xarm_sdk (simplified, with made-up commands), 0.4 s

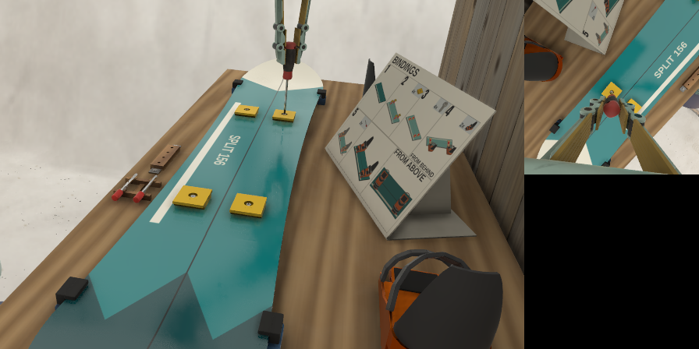R 545 -737 184, -2 -2 -100, -50 86 0, 32. Base. Camera -764 -834 483, 88 10 -46, 14 -99 7
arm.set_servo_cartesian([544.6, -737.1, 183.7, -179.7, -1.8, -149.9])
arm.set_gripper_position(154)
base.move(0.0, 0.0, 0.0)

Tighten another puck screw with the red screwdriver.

arm.set_servo_cartesian([545.7, -740.9, 182.6, -179.1, -1.3, -188.1])
arm.set_gripper_position(114)
